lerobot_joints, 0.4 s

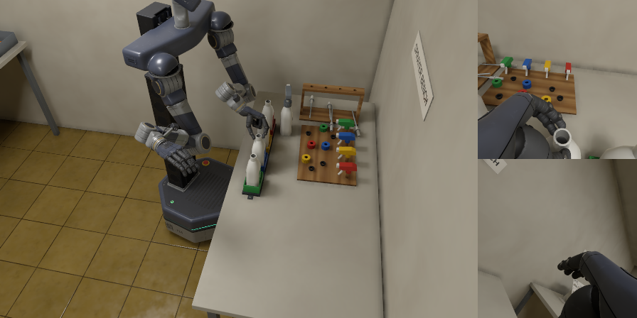R joints 19 31 65 121 51 -92 -51, 381 -499 308, 74 -20 -65, 62 -17 76, 96, tips 15 -12 123, 21 106 124, 4 106 125, -13 107 122, -28 104 102. L joints -18 33 -48 103 -23 -103 112, 448 -97 186, 42 -48 -77, -75 -67 1, 25, tips 14 -26 124, 24 -66 125, 6 -66 125, -10 -43 56, -22 -42 51. Torso joints 538. Base. Camera 1036 -1242 1331, -37 61 -71, 87 50 -3
{"right_j1.pos": 18.9, "right_j2.pos": 30.5, "right_j3.pos": 65.3, "right_j4.pos": 121.1, "right_j5.pos": 51.5, "right_j6.pos": -92.3, "right_j7.pos": -51.2, "right_grip.pos": 100, "right_thumb_x.pos": 15.0, "right_thumb_y.pos": -12.0, "right_thumb_z.pos": 123.1, "right_index_x.pos": 21.1, "right_index_y.pos": 105.7, "right_index_z.pos": 124.2, "right_middle_x.pos": 4.0, "right_middle_y.pos": 106.3, "right_middle_z.pos": 125.3, "right_ring_x.pos": -12.5, "right_ring_y.pos": 106.7, "right_ring_z.pos": 121.6, "right_little_x.pos": -28.1, "right_little_y.pos": 104.4, "right_little_z.pos": 102.2, "left_j1.pos": -18.4, "left_j2.pos": 32.9, "left_j3.pos": -48.5, "left_j4.pos": 103.4, "left_j5.pos": -23.2, "left_j6.pos": -102.8, "left_j7.pos": 112.5, "left_grip.pos": 26, "left_thumb_x.pos": 13.9, "left_thumb_y.pos": -26.1, "left_thumb_z.pos": 124.1, "left_index_x.pos": 24.0, "left_index_y.pos": -66.0, "left_index_z.pos": 125.4, "left_middle_x.pos": 5.8, "left_middle_y.pos": -65.9, "left_middle_z.pos": 125.1, "left_ring_x.pos": -10.4, "left_ring_y.pos": -43.0, "left_ring_z.pos": 55.7, "left_little_x.pos": -22.0, "left_little_y.pos": -41.9, "left_little_z.pos": 50.6, "t1.pos": 538.2, "forward.pos": 0.0, "left.pos": 0.0, "turn_left.pos": 0.0}

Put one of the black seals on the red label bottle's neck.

{"right_j1.pos": 18.8, "right_j2.pos": 30.5, "right_j3.pos": 65.3, "right_j4.pos": 121.2, "right_j5.pos": 51.5, "right_j6.pos": -92.3, "right_j7.pos": -51.2, "right_grip.pos": 100, "right_thumb_x.pos": 14.9, "right_thumb_y.pos": -12.0, "right_thumb_z.pos": 123.1, "right_index_x.pos": 21.1, "right_index_y.pos": 105.6, "right_index_z.pos": 124.3, "right_middle_x.pos": 3.9, "right_middle_y.pos": 106.3, "right_middle_z.pos": 125.3, "right_ring_x.pos": -12.6, "right_ring_y.pos": 106.7, "right_ring_z.pos": 121.6, "right_little_x.pos": -28.2, "right_little_y.pos": 104.3, "right_little_z.pos": 102.2, "left_j1.pos": -16.4, "left_j2.pos": 34.6, "left_j3.pos": -47.8, "left_j4.pos": 108.9, "left_j5.pos": -20.5, "left_j6.pos": -104.8, "left_j7.pos": 104.9, "left_grip.pos": 38, "left_thumb_x.pos": 14.4, "left_thumb_y.pos": -21.5, "left_thumb_z.pos": 124.2, "left_index_x.pos": 24.0, "left_index_y.pos": -72.7, "left_index_z.pos": 125.4, "left_middle_x.pos": 5.9, "left_middle_y.pos": -72.5, "left_middle_z.pos": 125.2, "left_ring_x.pos": -10.4, "left_ring_y.pos": -41.2, "left_ring_z.pos": 61.6, "left_little_x.pos": -21.5, "left_little_y.pos": -40.2, "left_little_z.pos": 55.5, "t1.pos": 538.2, "forward.pos": 0.0, "left.pos": 0.0, "turn_left.pos": 0.0}
